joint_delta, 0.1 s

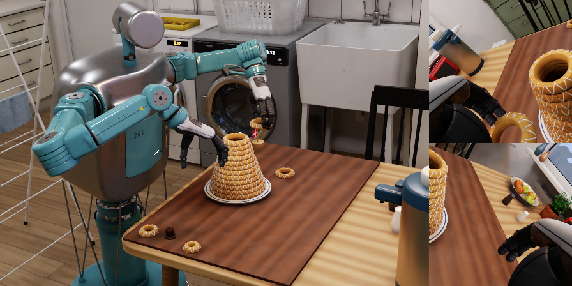R joints 102 62 -66 118 85 -75 22, 521 -213 214, 0 0 -100, 81 58 0, 84, tips 15 -3 124, 21 96 126, 4 96 125. L joints 105 52 -71 121 80 -73 31, 515 139 208, 2 -1 -100, -77 63 -2, 58, tips 15 -9 124, 21 -82 125, 4 -82 125. Torso joints 164. Base. Camera 1327 -1434 881, -49 78 -39, 86 51 -5

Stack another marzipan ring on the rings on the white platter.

R499500499501498501501501t500500500i500500500m500500500 L543418485501488472587485t501485499i500510499m500506499 T501 B500500500
